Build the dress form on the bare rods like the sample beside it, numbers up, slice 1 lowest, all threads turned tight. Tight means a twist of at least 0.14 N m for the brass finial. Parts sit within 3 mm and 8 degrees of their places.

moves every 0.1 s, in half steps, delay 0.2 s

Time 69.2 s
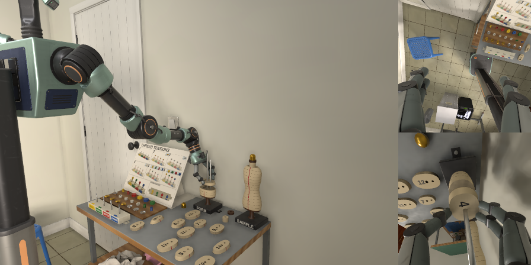C510 R506612561536590475570492571045t500468645i512533646m488528646e440537514 L313511593500600500587500450126t500575645i512426647m488426647e241439562

Rt500503500i500497500m500498500
Rt500499500i500501500m500501500
R500500498500500500500t500498500i500502500m500502500
Rt500497500i500503500m500504500
Rt500496500i500504500m500505500
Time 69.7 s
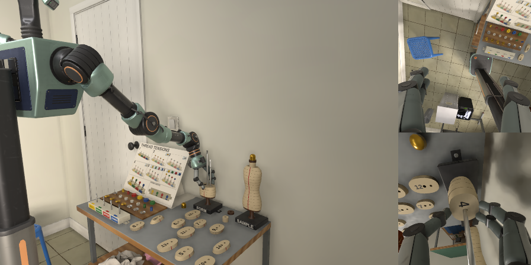C510 R506617562536590475570491571047t500467646i512533647m488528646e441534516 L313511593500600500587500450126t500575645i512426647m488426647e241439562

Ri500502500
R499496496m500504500
Rm500504500
hold
Rm500502501
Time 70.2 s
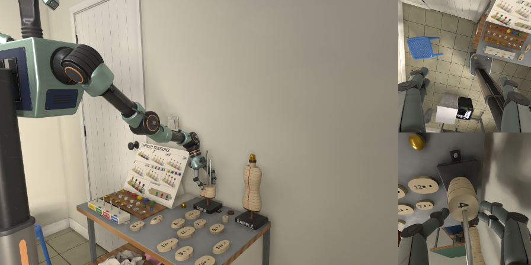C510 R506617562536590475570492571056t500463645i512537647m488533646e441534516 L313512593500600500587500450126t500575645i512426647m488426647e241439562

hold
hold
R501492496t500497500i500503500m500503500
R499482496500498500500
R499466496500486500500i500502500
R499452496500474500500
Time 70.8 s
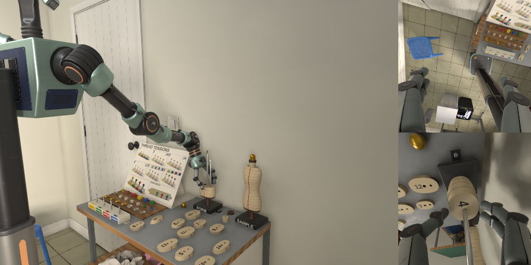C510 R506616562536590475570492571060t500461646i512538647m488538647e441534516 L313512593500600500587500450126t500575645i512426647m488426647e241439562

R499432494500466500500
R501414494500462500500
R501402496500460500500
R501400496500462500500
R501400496500462500500
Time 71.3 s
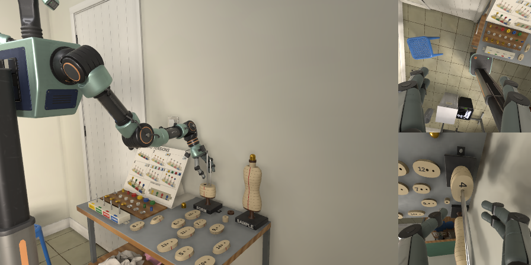C510 R506599561541590486548491587063t500460645i512539647m488539647e437544505 L313511593500600500587500450126t500575645i512426647m488426647e241439562

R501402496500462500500
R503410496500460500500
R501426496500462500500
R495442483500466500500
R485458465500470500500
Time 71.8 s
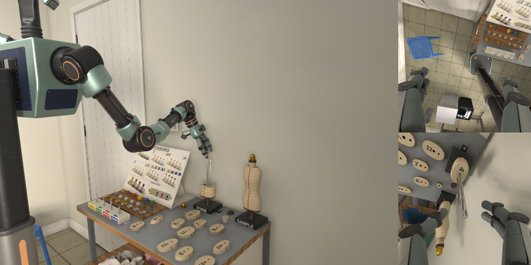C510 R506574561544590502514491599063t500460645i512539647m488539647e440547496 L313512593500600500587500450126t500575645i512426647m488426647e241439562

R478478446500474500500
R475494431500478500500
R474512421500482502500
R475526415502484502500
R478540411502486500500
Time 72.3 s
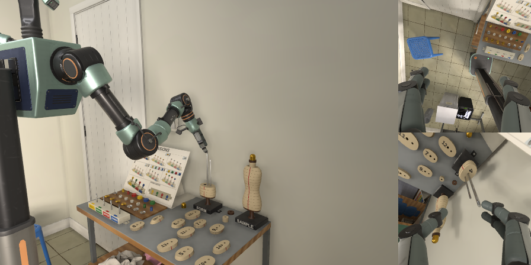C510 R501568550543590513490491599063t500460645i512539647m488539647e445549480 L313512593500600500587500450126t500575645i512426647m488426647e241439562

R480550410500488500500
R482560412500488502500
R484564412500488502500
R484568412500486502500
R483568416500486502500
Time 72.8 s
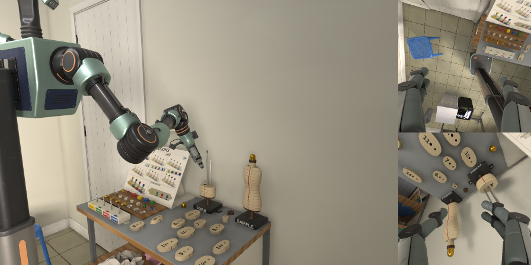C510 R496581527540590518478491597063t500460645i512539647m488539647e452540444 L313511593500600500587500450126t500575645i512426647m488426647e241439562

R481572414500484502500
R483572416502482500500
R483574416502482500500
R481572418500482500500
R481570418500482500500
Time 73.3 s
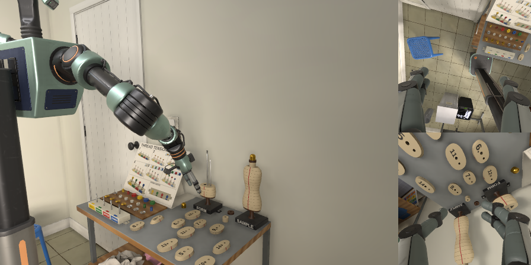C510 R491600505537590524464490593063t500460645i512539647m488539647e459515421 L313511593500600500587500450126t500575645i512426647m488426647e241438562

R479572416500480500500
R479570416500480502500
R481568418500480502500
R482562424500482500500
R482556432500484500500
